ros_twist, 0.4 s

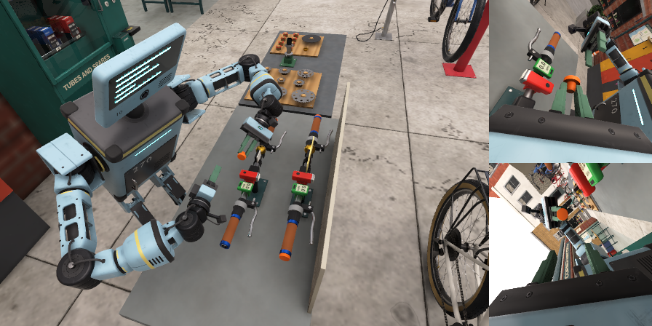R 431 33 271, -36 93 0, -41 -16 -90, 54. L 435 185 254, 1 -90 -44, -75 -30 59, 16. Base. Camera 939 -387 987, -46 52 -72, 79 61 -6

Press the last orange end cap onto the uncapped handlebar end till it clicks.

right_twist: {linear: {x: 0.000, y: 0.000, z: 0.000}, angular: {x: 0.00, y: 0.00, z: 0.00}}
right_gripper: {position: 0.054}
left_twist: {linear: {x: -0.036, y: -0.180, z: 0.030}, angular: {x: -0.13, y: 0.11, z: 0.02}}
left_gripper: {position: 0.000}
cmd_vel: {linear: {x: 0.000, y: 0.000}, angular: {z: 0.000}}
